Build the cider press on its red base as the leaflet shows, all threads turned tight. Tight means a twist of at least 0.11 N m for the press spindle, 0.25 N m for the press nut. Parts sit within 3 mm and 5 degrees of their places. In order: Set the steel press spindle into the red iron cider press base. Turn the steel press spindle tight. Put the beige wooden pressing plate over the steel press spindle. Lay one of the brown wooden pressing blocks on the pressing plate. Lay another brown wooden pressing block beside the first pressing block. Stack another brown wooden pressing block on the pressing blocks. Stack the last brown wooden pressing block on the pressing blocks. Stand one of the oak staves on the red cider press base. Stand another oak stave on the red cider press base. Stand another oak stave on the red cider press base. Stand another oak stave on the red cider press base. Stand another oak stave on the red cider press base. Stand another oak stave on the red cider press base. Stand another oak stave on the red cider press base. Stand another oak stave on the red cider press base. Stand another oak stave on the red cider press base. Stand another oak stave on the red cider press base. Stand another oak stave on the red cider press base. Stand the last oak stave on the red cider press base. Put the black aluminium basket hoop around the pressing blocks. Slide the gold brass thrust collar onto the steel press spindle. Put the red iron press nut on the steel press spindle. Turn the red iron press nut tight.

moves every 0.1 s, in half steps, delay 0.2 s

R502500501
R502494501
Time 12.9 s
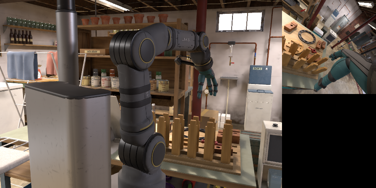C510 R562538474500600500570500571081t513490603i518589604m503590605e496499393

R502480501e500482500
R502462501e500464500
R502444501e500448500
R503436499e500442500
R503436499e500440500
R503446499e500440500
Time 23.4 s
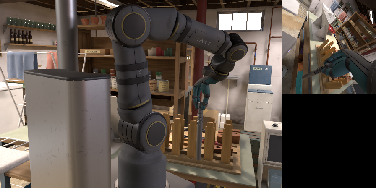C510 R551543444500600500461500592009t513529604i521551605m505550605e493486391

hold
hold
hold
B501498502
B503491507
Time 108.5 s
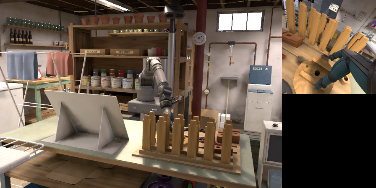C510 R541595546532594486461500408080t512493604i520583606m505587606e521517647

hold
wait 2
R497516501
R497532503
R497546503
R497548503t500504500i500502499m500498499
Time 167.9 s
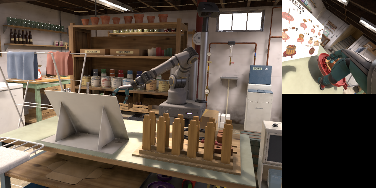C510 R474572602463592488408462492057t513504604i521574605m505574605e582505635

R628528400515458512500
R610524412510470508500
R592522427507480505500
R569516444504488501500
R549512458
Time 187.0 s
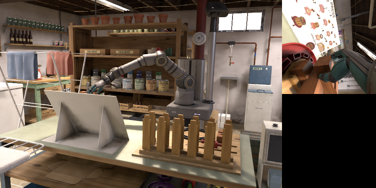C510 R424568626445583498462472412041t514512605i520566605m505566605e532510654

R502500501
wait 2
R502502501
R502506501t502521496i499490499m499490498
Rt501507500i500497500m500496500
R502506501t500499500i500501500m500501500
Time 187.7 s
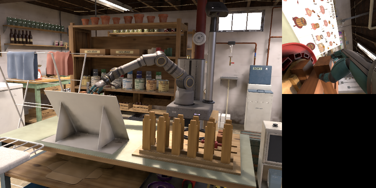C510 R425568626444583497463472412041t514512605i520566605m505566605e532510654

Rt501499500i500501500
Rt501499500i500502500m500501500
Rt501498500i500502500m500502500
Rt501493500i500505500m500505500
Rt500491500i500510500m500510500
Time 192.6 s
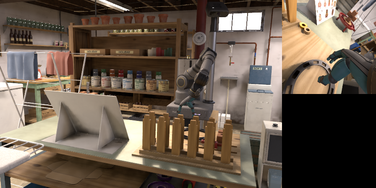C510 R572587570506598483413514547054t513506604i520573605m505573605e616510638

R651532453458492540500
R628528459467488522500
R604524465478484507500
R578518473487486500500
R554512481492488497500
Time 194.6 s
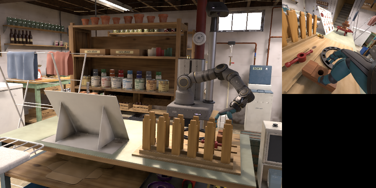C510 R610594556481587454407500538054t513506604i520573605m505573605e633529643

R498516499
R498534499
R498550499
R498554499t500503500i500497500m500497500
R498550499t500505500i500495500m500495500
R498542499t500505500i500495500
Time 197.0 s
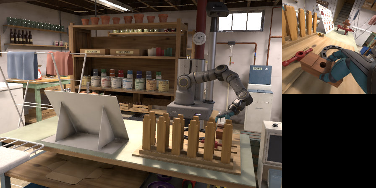C510 R604595557481587454407500538039t513513605i520564606m506565605e633528644

R343444528
R331442532500502500500
R328442535
R326442539500504500500
R328442540
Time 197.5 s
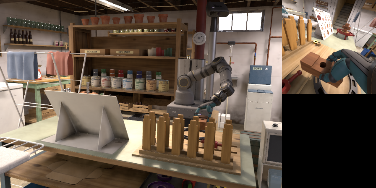C510 R577585562481587454407500538039t513513605i520564606m506565605e627515646

R327442544500506500500
R328442546
R329440551
R332440554499504502500
R332440558499506502500t504528492i498486497
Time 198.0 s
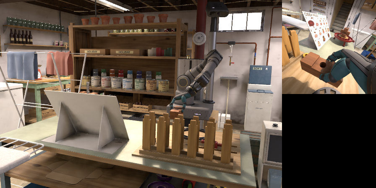C510 R544574569481587454408501540039t513513605i520564606m506565605e616505644

R333440561
R336440566500506500500
R336440570
R339440576499506502500
R342440579
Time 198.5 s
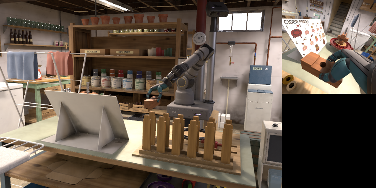C510 R509562582479587455410501543039t514513604i520565605m506564605e600496643

R344440584499506502500
R347440587
R348440592500504500500t501528493
R351438595500504500500
R351438599499504502500
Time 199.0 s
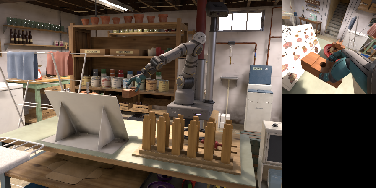C510 R483552596478587456411500545039t514513604i520565605m506564605e582491646

R354438603499504502500
R357438606499504502500
R359440608499504502500
R361440609499504502500
R362442610
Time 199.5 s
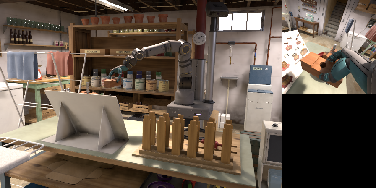C510 R452539618476587456412500548039t514513605i520564605m506564605e564491649

R370446606
R380450601500502500500
R396458588
R413464575
R435474555497500501500
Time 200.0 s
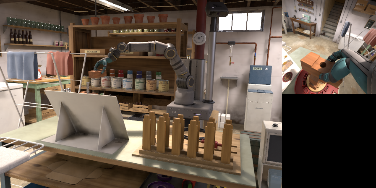C510 R430530636476587457413500549039t513513605i520564605m506564605e543500653

R453480541
R473488522
R487494512
hold
hold
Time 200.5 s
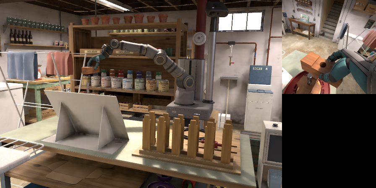C510 R421526644476587456413500549039t513513605i520564605m506564605e532508659

hold
hold
hold
R501498498
R503498497
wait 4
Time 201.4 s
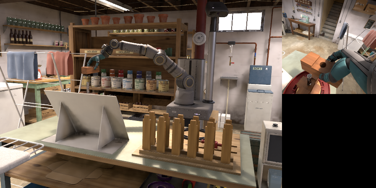C510 R421526644475586456413500549039t513513605i520564605m506564605e532507659

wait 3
R500498500
hold
R499504496
R496518482
R493534468497500501500
R490546458497500503500
R488550455495500502500
R490550456495498502500
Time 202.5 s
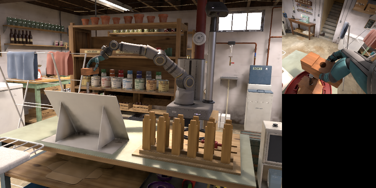C510 R420531639475586455413500549039t513513605i520564605m506564605e532508657

R491546465t501528492i500486497
R496540477
R498532489499500502500
R499524496
R500518500
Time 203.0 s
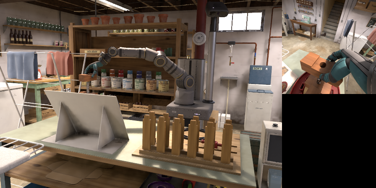C510 R418539634474585454413500549039t512513604i521564605m506565605e532510654

hold
hold
hold
hold
R501520498
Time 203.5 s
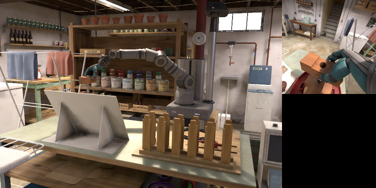C510 R418541634474585454413500549039t512513604i521564605m506565605e532510653

R501542498t504528492i498487497m499487496
R501560498
R500566500
R502560501
R502550501
R502540501
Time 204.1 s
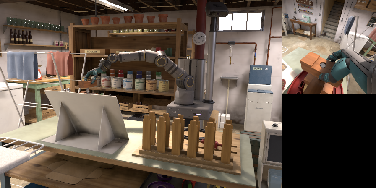C510 R418550634474585454413500549039t513513604i521564605m505565605e533510652

R500530500
R500520500
hold
hold
hold
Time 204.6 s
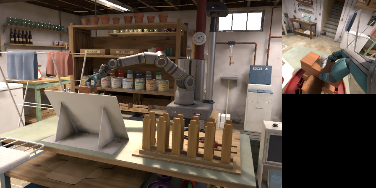C510 R418557634474585453413500549039t514513604i521564605m505565605e532511652

hold
R500502500
R501504498t502521495i499490498m499490497
R501506498t501507499i500496499m500497499
Rt500499500i500501500m500501500
Rt500499500i500501500m500501500
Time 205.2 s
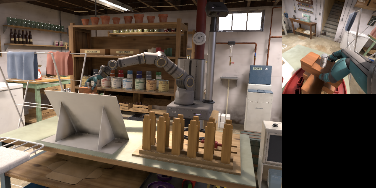C510 R418558634474585454413500549040t514512604i521565605m505565605e532511652

Rt500499500i500502500m500502500
Rt500498500i500502500m500502500
Rt500494500i500506500m500506500
R500500500t499492500i500508500m500508500
Rt499495500i499506500m500506500
hold
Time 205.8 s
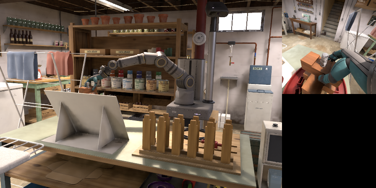C510 R418559634474585453413500549053t513506604i521572605m505572605e532511652

hold
R500498500t500501500
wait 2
R501476503
R506454506t500504500i500497500m500497500
R518436515t500509500i500491500m500492500
R535432521t500513500i500488500m500488500
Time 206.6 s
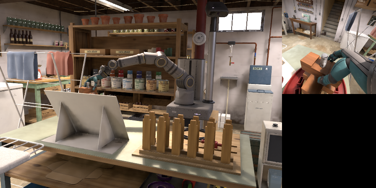C510 R419555634474585454413500549054t513506604i520573605m505573605e533510652

R562434505t500512500i500488500m500488500
R586436480t500510500i500490500m500489500
R607436445502494501500t500505499i500497499m500497499
R621438418502486501500t500499500i500499500m500499500
R628442400504478501500t499500500m500499500
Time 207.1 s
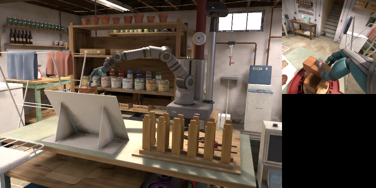C510 R432542632474584453412499548026t513521604i520559605m505559605e544499652

R630448388503472503500t500508498i500495499m500494499
R631454379505466504500t500501500i500498500m500498500
R630458377505462504500t501503500i500498500m500499500
R629462374505458504500t501511497i499495499m500495498
R629466374507456505500t500501500i500499500m500499500
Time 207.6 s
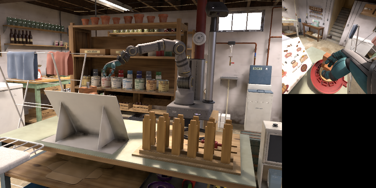C510 R457532610480585451405495530020t513523604i520556605m505556605e563489655

R629472372506452506500t499497501i500501501m500502501
R631478373506450506500t499493502i501503501
R631484373506448506500
R633488374506446506500
R633494374507444509500
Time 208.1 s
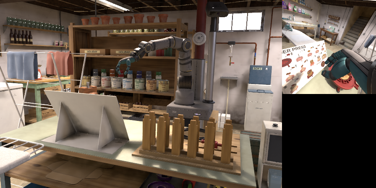C510 R480528588491586450400491502021t512523604i520556605m505557605e572486662

R632500376505444508500
R634508376505444508500
R634516376505444508500
R633522378507444509500
R632528377507444509500
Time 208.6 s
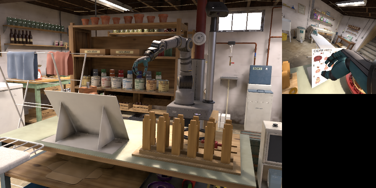C510 R509529562505589454409485462022t512522604i520557605m505557605e574486660

R631536379506446506500
R631542379506446506500
R630548381506448506500
R628554382506450506500
R627560384504454506500
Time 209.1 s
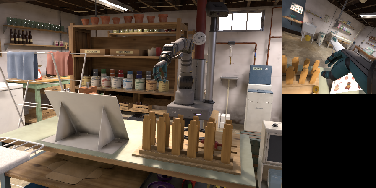C510 R532535541514591462427483434022t512522604i520557605m505557605e575490649

R626566386504458506500
R626572388502460505500
R623574389502464505500
R617574395501470503500
R607570405501478503500
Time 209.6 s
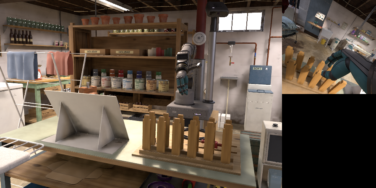C510 R559549518520593471451484414022t512522604i520557605m505557605e576500633

R591564418499486502500
R578554432
R559542449
R541528462
R525516477
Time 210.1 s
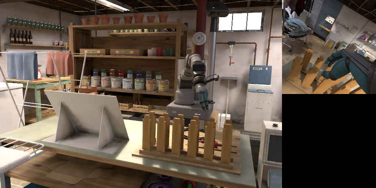C510 R574560504521594473459484410022t512522604i520557605m505557605e580516619

R510508489
R503502497500500500500
hold
hold
hold
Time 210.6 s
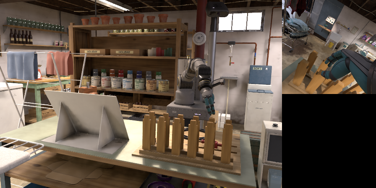C510 R578562501521594473459483410022t512522604i520557605m505557605e581520617

hold
hold
hold
R495498502
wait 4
R497512501500502500500
R497526501501506498500
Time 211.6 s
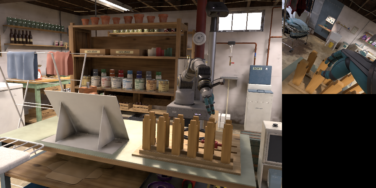C510 R577562501521594473459483410022t512522604i520557605m505557605e581520617

R497538501
R497540501t500503500i500497500m500497500
R497536501t500506500i500495500m500495500
R497532501i500495500m500495500
Rt500505500i500495500m500495500
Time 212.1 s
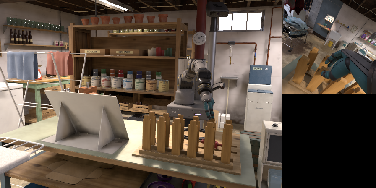C510 R577568501521594473456484411017t512524604i520554605m505555605e582521616

Rt500504500i500495500m500495500
Rt500504500i500494500m500495500
Rt500502499i499498499m500499499
Rt501507497i499497498m500497498
Rt502513495i498495497m500495497
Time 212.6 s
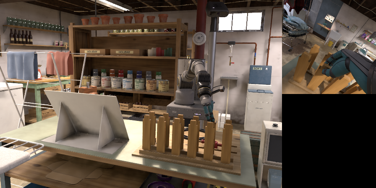C510 R577570501521594472456484412009t512528605i520549606m505550606e582521616

Rt502514495i499494498m499494497
Rt501513496
R497496501t501512496
R497480501
R498462506
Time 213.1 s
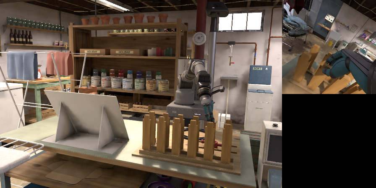C510 R577570501521594473456484411007t513530604i520549605m505550605e582521616

R494454521
R488456545498502499500
R468464576500506500500
R444472603500512500500
R413478617500518500500
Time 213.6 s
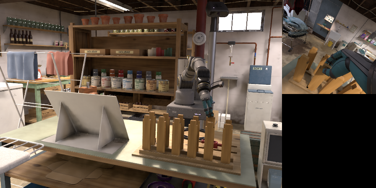C510 R576564506521594472455484412007t513529604i520549605m505550605e582513621

R387480619503524499500
R366482611503528499500
R354484603503532499500
R350484597503532499500
R345486593503532499500
